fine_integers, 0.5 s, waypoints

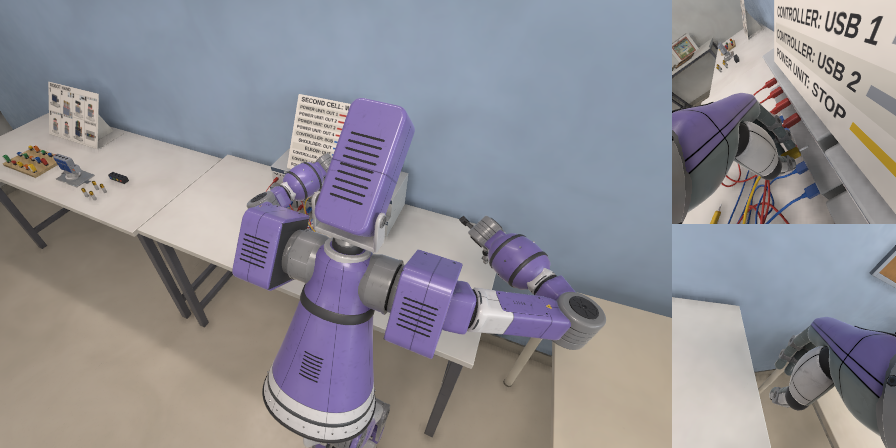R 467 -307 192, 7 6 -100, 78 -62 2, 25, tips 15 27 124, 24 67 125, 7 66 125, -10 41 66. L 583 412 125, 10 0 -99, -5 -100 -1, 7, tips 15 -36 124, 24 -57 125, 6 -57 125, -10 -43 56. Base. Camera -445 -245 1113, 64 34 -69, 44 -90 -3
46678,-30678,19217,-28065,-13564,-1418,2505,1493,2658,12423,2351,6683,12548,656,6643,12503,-993,4051,6576,58293,41152,12499,-31310,777,-1572,664,1492,-3557,12419,2404,-5697,12533,631,-5744,12491,-983,-4343,5562,0,0,0

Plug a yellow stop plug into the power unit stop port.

46667,-30669,19223,-28059,-13565,-1424,2569,1510,2609,12424,2357,6627,12550,658,6637,12505,-991,4051,6585,59823,41177,12503,-31283,780,-1634,0,1782,-5599,11677,2172,-4672,12180,564,-4815,12066,-982,-4350,5564,-4,1,0
